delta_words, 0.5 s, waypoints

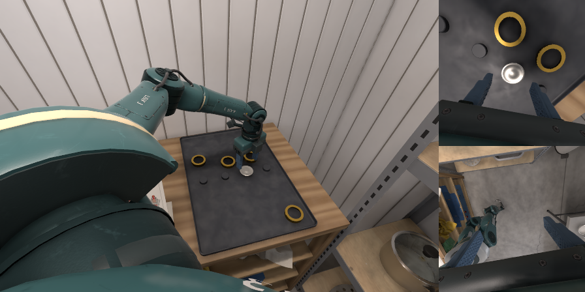R 338 196 -357, 0 100 0, 35 0 -94, 110. L 104 560 540, -1 100 0, 80 1 59, 68. Base. Head 50 42. Camera 634, 0 67 74, 100 0 0

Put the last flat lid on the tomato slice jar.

R right 0 L right 4 down 47 tipaway 0 B500500500 E499500
